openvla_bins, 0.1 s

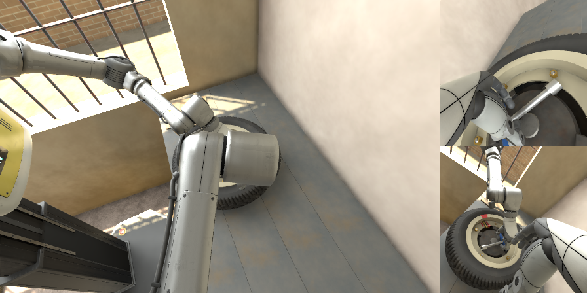R 38 54 545, 12 58 80, -15 -79 59, 85, tips 10 1 134, 24 101 136, 6 102 135, -12 102 132. L 36 37 839, 12 58 80, -89 -29 34, 12, tips 16 -31 122, 18 -71 124, 7 -47 80, -11 -44 72. Base. Camera 768, -12 -59 -80

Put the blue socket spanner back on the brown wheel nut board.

128 128 128 128 128 128 209 128 128 128 128 128 128 128 128 128 128 128 128 128 129 129 128 128 128 30 128 128 128 128 128 128 128 128 128 128 128 128 128 128 128
